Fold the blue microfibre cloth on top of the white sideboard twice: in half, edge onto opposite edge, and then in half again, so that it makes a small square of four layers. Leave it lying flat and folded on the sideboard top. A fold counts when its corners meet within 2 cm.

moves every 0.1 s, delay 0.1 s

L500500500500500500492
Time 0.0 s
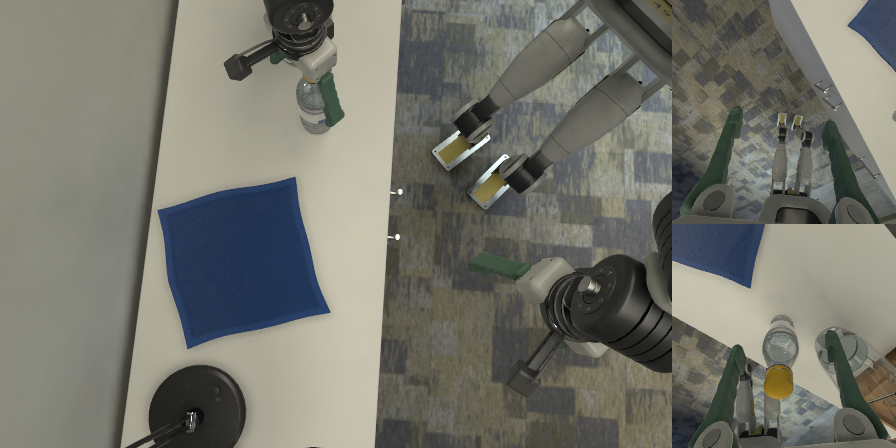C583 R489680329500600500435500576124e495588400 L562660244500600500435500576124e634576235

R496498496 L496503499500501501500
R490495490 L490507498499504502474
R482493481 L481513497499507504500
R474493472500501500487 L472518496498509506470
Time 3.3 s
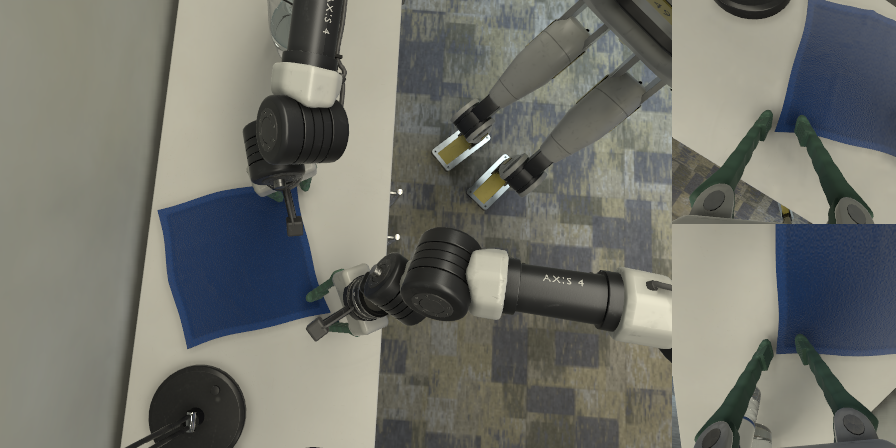C583 R480713294499600503408500461036e500610359 L494712238456589485466500594036e597618241

R500502500
hold
hold
R498502499500500500491 L499501502500500500491
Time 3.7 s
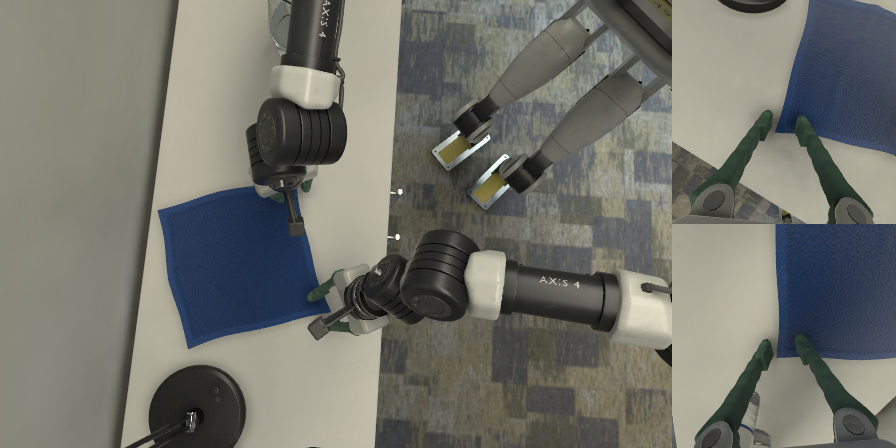C583 R480714294499600503408500461036e499610359 L494713239456589485466500594036e597619241

R496502499500500500482 L498501504500500500482
R495503498 L498502505
R494503498500500499476 L498502504499500500482
R495502498 L498502504
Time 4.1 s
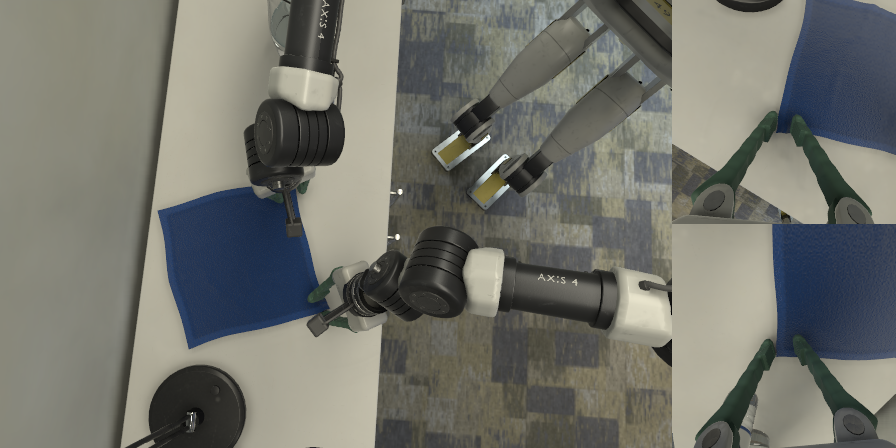C583 R479715294498600502408499461017e500611358 L494714240456589485466500594016e597619242

R496502498500500500495 L498501505500500500494
R495502498501500500495 L498501505500500500495
R495502498 L497502504
R497502499500500500500
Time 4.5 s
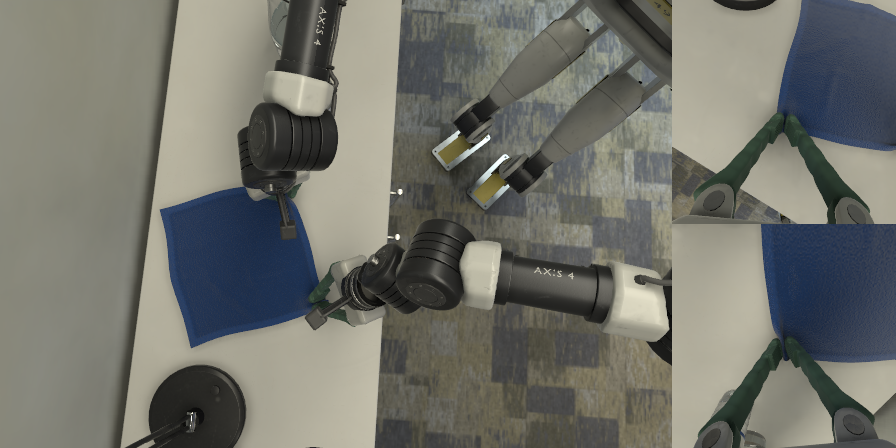C583 R477715293499600503408500461005e500611357 L493714242456588484466500594003e596619243

L499501501
R499501500
R499501500500500500490
hold
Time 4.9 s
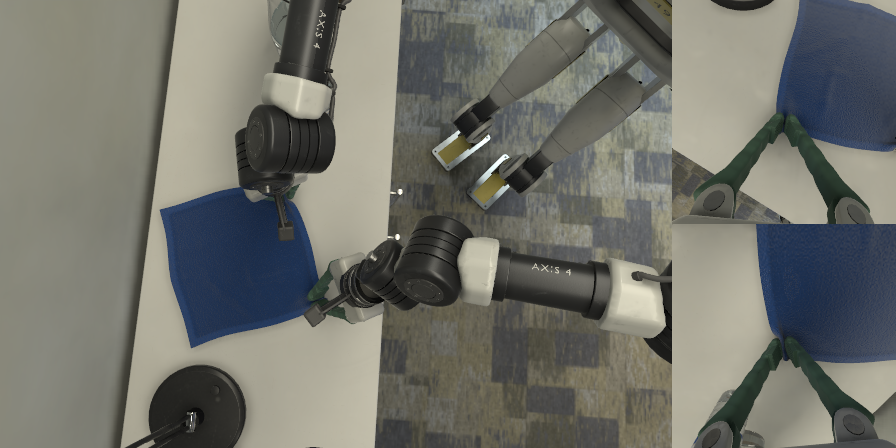C583 R476715293499600502408500461005e501612356 L493714243456588484466500594003e595619243

hold
R505497500 L505496500501500498500
R511491500501500499500 L512491499502500496500
R521485499502500498500 L521485498502500493500
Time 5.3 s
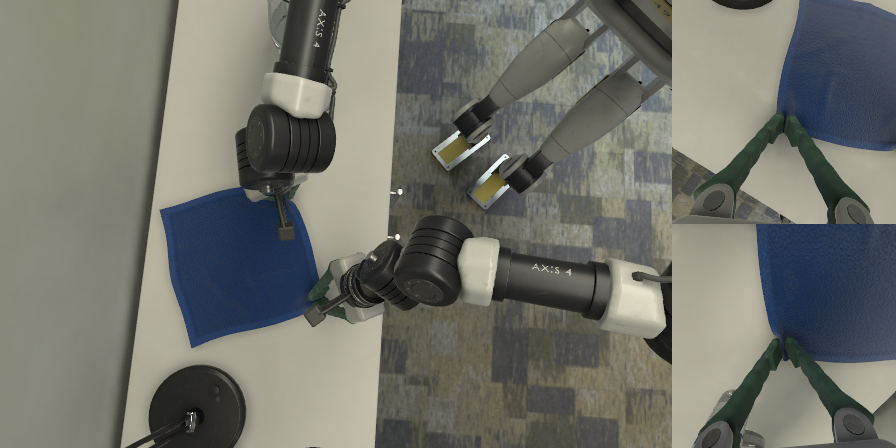C583 R478714293499600503408500461004e501610357 L494713243458589485466500594003e596617242

R531482498502499497500 L530483499503500491500
R539483499503499496500 L538484499503500489500e513477494
R543485499504499495500 L543487497503500488500
R545489499504499495500 L545490498503500488500
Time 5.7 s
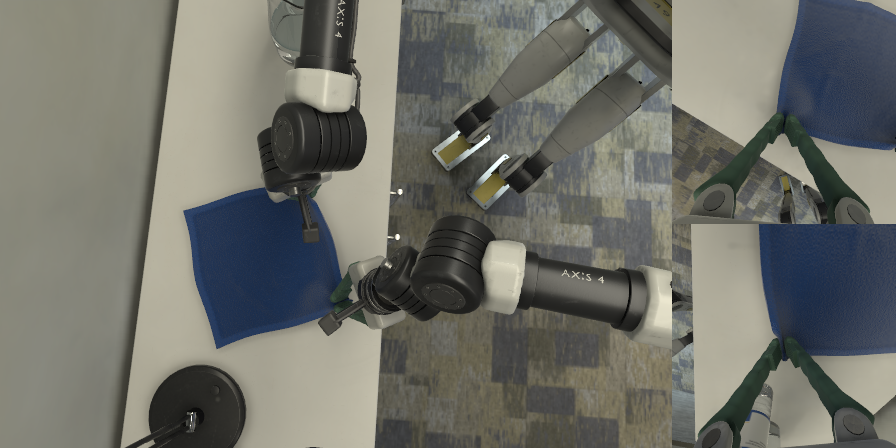C583 R492707292503600506408505460004e503605356 L508706242470595488466501594003e602609239

R544491499504500495500e510492491 L546493498503500488500
R539493499504500495500e513488490 L542495499503500489500
R532495499503500496500e513488491 L535496500502500491500
R523497500502499497500e507496494 L526498500502500493500
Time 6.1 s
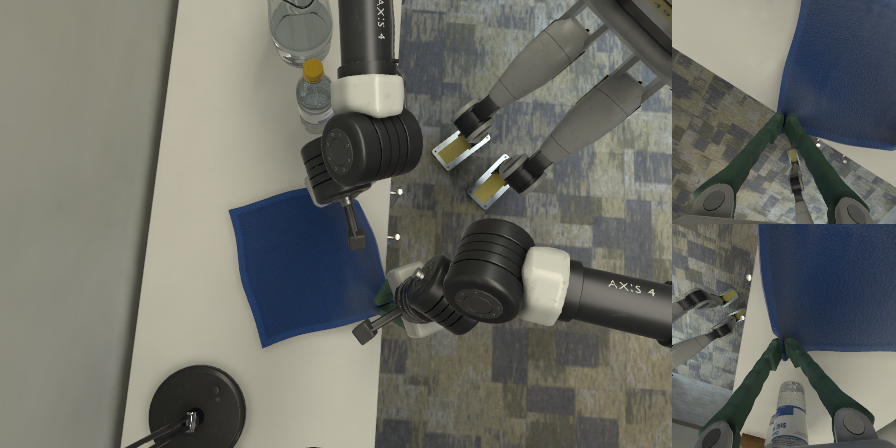C583 R510703292509599511409513460004e508601352 L527703241485599492467502594003e608604235

R515497500502499497500e504499496 L518498500501499495500
R508499500501500498500 L509499500501499497500
hold
hold
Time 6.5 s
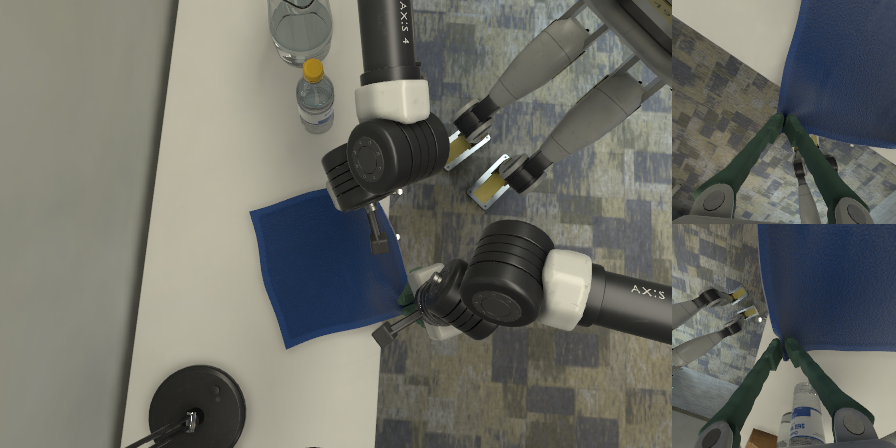C583 R516702291512598513410516460004e509600351 L533702241491599494466503594003e609603234

hold
hold
hold
hold
R496496499 L495495498500500501500
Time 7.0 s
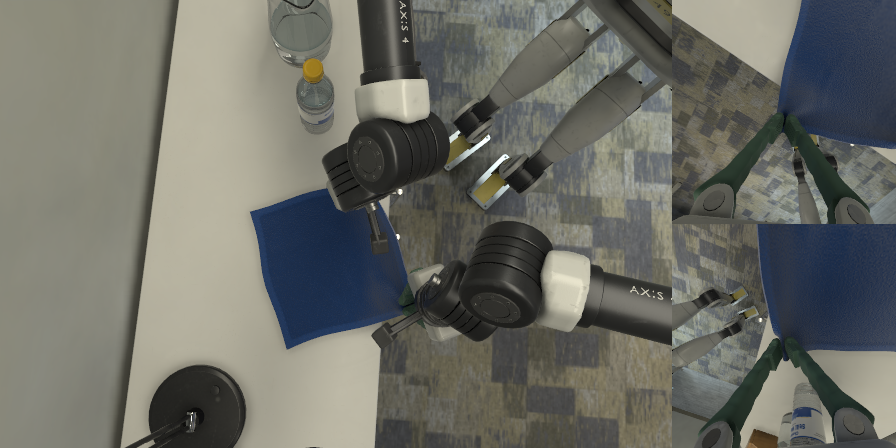C583 R515702291512598513410516460004e509600351 L533702241491599494466503594003e609603234

R491490498498500500500 L489489497500500503500
R484484496497500501500 L481483495500500506500
R478480494496500502500 L473480494500500508500
R470480490494501502500 L466478491499500510500
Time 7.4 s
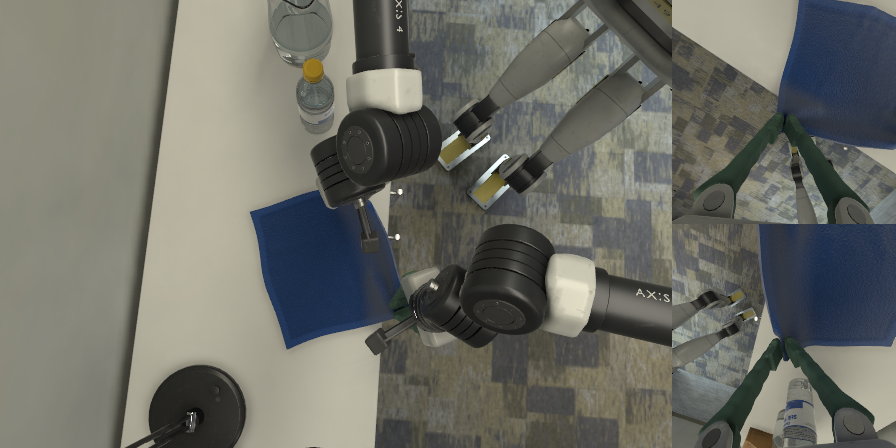C583 R509696290510599509409513460004e509597353 L525696239484598494466500594003e609601235

R464484488493501502500 L461482490499500511500e496499505
R460495488493500502500 L457494489499500512500e493506504
R459508489494500502500 L457507489499500512500
R464519489494500502500 L462518490499500510500
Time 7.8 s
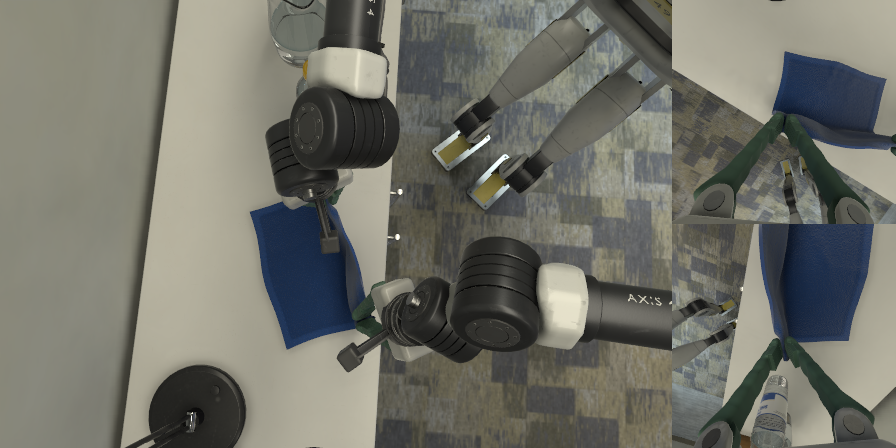C583 R492693285508600499409507459004e507599355 L508692235468594493466496594003e606604237

R470525491495500501500 L468524492498500508500
R478525494 L476525495498500506500
R485522496498500500500 L484523497498500505500
R490517497498500501500 L490519498498500504500
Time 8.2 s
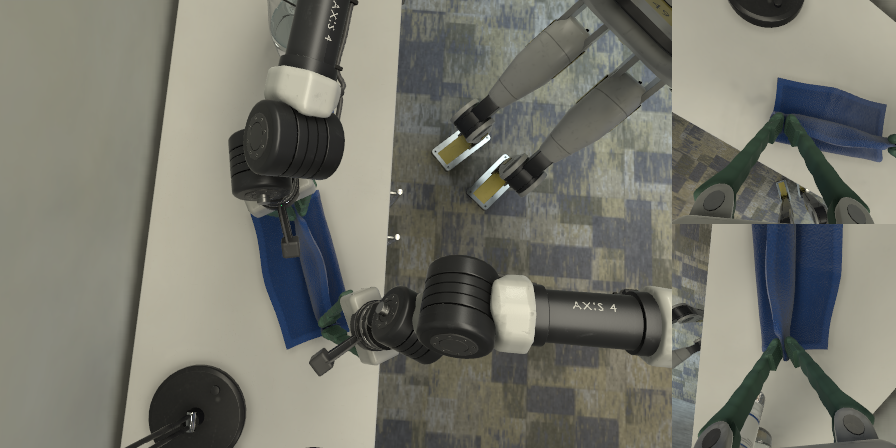C583 R483703282508600495409506459004e505606353 L497701232460591491467495594003e601612238

R493513498 L493513498
R497506499 L496507499
R499502500499500500500
hold
